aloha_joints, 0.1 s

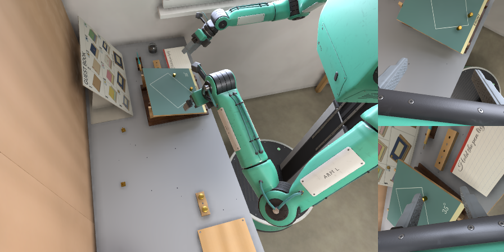R joints -7 42 -7 103 45 -43 54, 557 -393 141, 67 23 -70, -42 -66 -62, 64. L joints 38 23 -55 112 45 -86 5, 515 1 257, 21 -37 -91, -87 -50 1, 110. Torso joints 854. Base. Camera 588 581 1019, -4 -53 -85, -100 0 4
[0.665, 0.403, -0.966, 1.955, 0.784, -1.502, 0.092, 1.00, -0.125, 0.728, -0.118, 1.804, 0.780, -0.758, 0.935, 0.58, 0.854, 0.000, 0.000, 0.000]

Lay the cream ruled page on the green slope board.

[0.665, 0.403, -0.966, 1.954, 0.784, -1.502, 0.092, 1.00, -0.207, 0.726, -0.041, 1.773, 0.907, -0.627, 0.924, 0.58, 0.854, 0.000, 0.000, 0.000]
